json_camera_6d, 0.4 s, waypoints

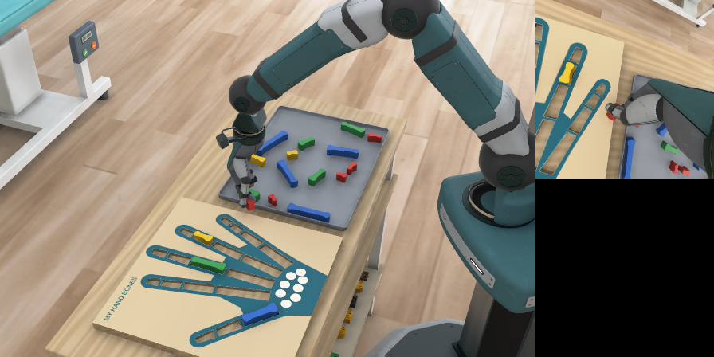R -28 41 1427, 36 92 13, -47 6 88, 0, tips 45 48 118, 21 46 120, 5 41 64. Base. Camera 1001, 0 -77 -64
{"arm": {"position": [-0.028, 0.041, 1.427], "rotation": [-0.805, 0.381, -0.454, -0.469, 0.059, 0.881], "gripper": 0.000, "thumb": [0.045, 0.048, 0.118], "index": [0.021, 0.046, 0.120], "middle": [0.005, 0.041, 0.064]}, "base": [0.000, 0.000, 0.000]}

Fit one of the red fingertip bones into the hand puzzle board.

{"arm": {"position": [-0.125, 0.066, 1.409], "rotation": [-0.680, 0.465, -0.566, -0.586, 0.120, 0.802], "gripper": 0.000, "thumb": [0.044, 0.049, 0.118], "index": [0.020, 0.045, 0.120], "middle": [0.005, 0.040, 0.065]}, "base": [0.000, 0.000, 0.000]}
